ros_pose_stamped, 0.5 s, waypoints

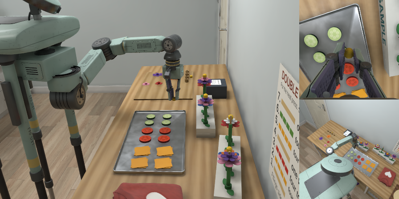R 564 322 930, 0 0 -100, 100 -3 0, 16. Base. Camera 971 -900 1479, -37 84 -40, 93 37 -7
pose: {position: {x: 0.5636, y: 0.3217, z: 0.9299}, orientation: {x: -0.716, y: -0.698, z: 0.000, w: 0.003}}
gripper: {position: 0.0159}
base: {forward: 0.0000, left: 0.0000, turn_left: 0.000}

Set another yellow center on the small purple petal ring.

pose: {position: {x: 0.6742, y: 0.1589, z: 0.9602}, orientation: {x: -0.717, y: -0.698, z: 0.000, w: 0.000}}
gripper: {position: 0.0089}
base: {forward: 0.0000, left: -0.0001, turn_left: 0.000}
